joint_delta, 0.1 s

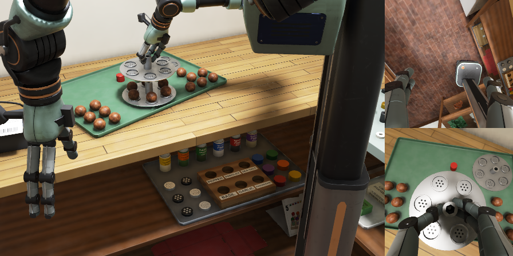R joints -18 49 116 22 -76 143, 427 -461 1007, 36 -29 -89, -52 -85 6, 15, tips 0 -16 145, 12 14 146, -12 17 146. L joints -33 138 119 116 -38 121, 419 366 1153, 0 0 -100, 0 -100 0, 126, tips 0 75 145, 12 -74 147, -12 -74 147. Torso joints 894. Base. Camera 143 951 1620, 8 -85 -52, -100 -9 -1

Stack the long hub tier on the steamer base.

R501460472470519473485t500517492i500488495m500483494 L501498501498499501500 B500500500
